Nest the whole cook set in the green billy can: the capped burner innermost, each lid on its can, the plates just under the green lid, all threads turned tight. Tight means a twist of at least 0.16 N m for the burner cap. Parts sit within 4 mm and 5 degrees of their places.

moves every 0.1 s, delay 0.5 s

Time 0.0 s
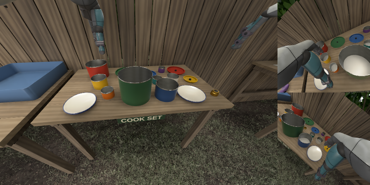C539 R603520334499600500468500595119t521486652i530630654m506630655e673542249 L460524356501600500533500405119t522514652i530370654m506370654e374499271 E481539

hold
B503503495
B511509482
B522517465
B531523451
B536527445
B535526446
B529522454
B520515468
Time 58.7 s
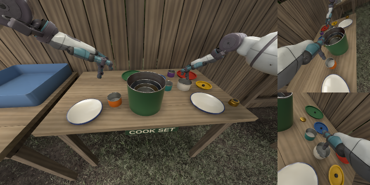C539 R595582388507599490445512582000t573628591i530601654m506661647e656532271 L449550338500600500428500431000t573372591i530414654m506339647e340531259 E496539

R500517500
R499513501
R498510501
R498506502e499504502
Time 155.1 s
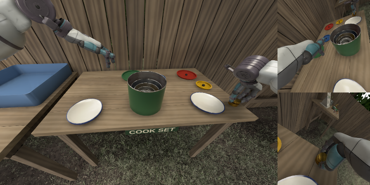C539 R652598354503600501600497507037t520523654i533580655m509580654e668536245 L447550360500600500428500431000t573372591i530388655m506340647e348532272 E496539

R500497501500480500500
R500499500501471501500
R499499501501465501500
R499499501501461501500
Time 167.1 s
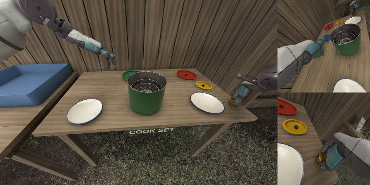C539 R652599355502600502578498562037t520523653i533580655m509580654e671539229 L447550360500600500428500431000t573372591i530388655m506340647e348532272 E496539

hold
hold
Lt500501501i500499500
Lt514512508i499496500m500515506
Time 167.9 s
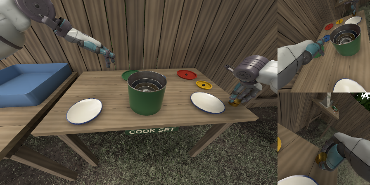C539 R652598354503600501600497507037t520523653i533580655m509580654e668536245 L448549360500600500428500431000t573372591i530388655m506340647e348531272 E496539

Rt505526495 Lt440557512i498497499
Lt471528498
Lt490512497
R500501500 L501498501t493501499i500502501
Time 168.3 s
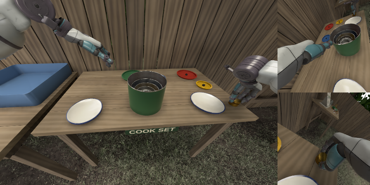C539 R652598354503600500600497507037t520523653i533580655m509580654e668536245 L447549360500600500428500431015t595431631i525375654m506417640e348531272 E496539

R499492500500499501500 L503489502499500499500t494494500i500505502
R495483502500497500500 L509483504498500498500t497490501i500508502e507491509
R485475504500491500500 L522483508494500494500t499489500i500510501e515493520
R475475507500486500500 L533488513490499490500t499489500i500509500e521498528
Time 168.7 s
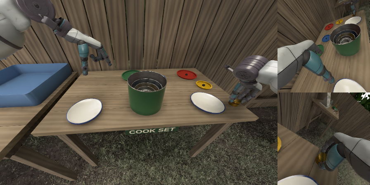C539 R652598354503600500600497507037t521523653i533580655m509580654e668536245 L447549360500600500428500431081t529509654i522371653m508445594e348531272 E496539

R471479508500483500500 L541496517488499488500t500490500i500507499e524502530
R469482509500481500500e498497502 L544500519487499487500t500490500i500507499
R468484509500481501500e498498503 L545503517487499487500t500495500i500508500
R468486508500481501500e498499503 L544505517487498487500t500497500i500509500
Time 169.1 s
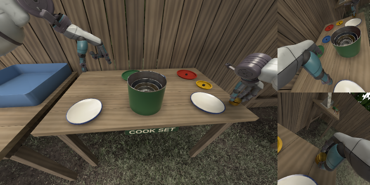C539 R651593354503600500599497511037t522523653i533580655m509580654e668535245 L450545361503600497428500431071t522503654i522380656m508445593e351529276 E496539

R468483509500481501500e499496503 L544502517488498486500t500497500i500504500
R469484508500481501500e499496504 L544504517488498486500i500504500
R469484509500481501500e499496505 L544504517488498486500t500501500i499500500
R468484509500481501500e498496506 L545504517488498486500t500495500i500507500m500500498
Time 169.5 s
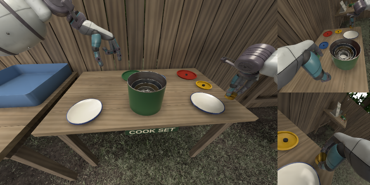C539 R638584358503600501593497537037t522523653i533580655m509580654e667533246 L469542367520596479429499430053t522491654i522390655m508445593e363531290 E496539

R468484509500481501500t502526494i499486495e498496506 L545504517488498486500t500499500i500501500m500500499
R469484508501481501500 L544504517488499486500t500496500i501504500
R469484508501481500500 L544505516488499486500t500501500i500498500m500500501
R469484508500482500500 L545505516488498486500e535522517
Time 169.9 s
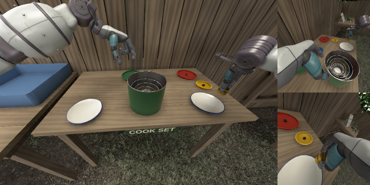C539 R624578362503600501579497562037t522523653i533580655m509580654e667532248 L489543374539584462430500428046t522488653i522397655m508445593e376538301 E496539

R468484509500482501500 L546505516488498486500e536521515
R468484509500481501500 L544504515488498486500
R469485509500481501500 L541504513489498487500
R469484508500481501500 L534504511491498489500
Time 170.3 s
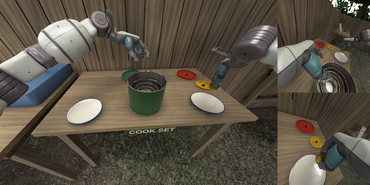C539 R610571365502600502558497581037t521523653i534580654m509580655e665529252 L509544381555566448431500428042t522485654i522400655m508445592e391547311 E496539

R468483508500481501500e495496512 L524503508494498493500
R469483509500481501500e493498515 L514501505496499496500
R469485509500481501500e493495514 L507500502498499497500
R469485509500481501500e492494515
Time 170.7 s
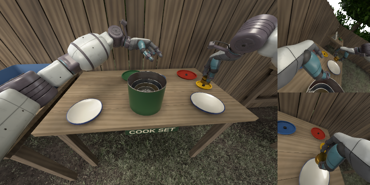C539 R596564369502600502533497594037t521523653i534580654m509580655e663526257 L529544387567543439433500426044t522486654i522398655m508445593e408556317 E496539

R468483509500481501500 L501500500
R468484508500482501500
R469484509500482501500
R469484509500481501500
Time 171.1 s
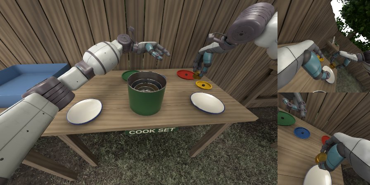C539 R582557373501600502505498600037t521523653i534580654m509580655e660524263 L539545390571530436433500425044t522486654i522398655m508445593e415561318 E496539

R469484509501481501500
R470484509501482500500e485495521
R472485508500483500500e484497522
R475488507500485501500e486497518
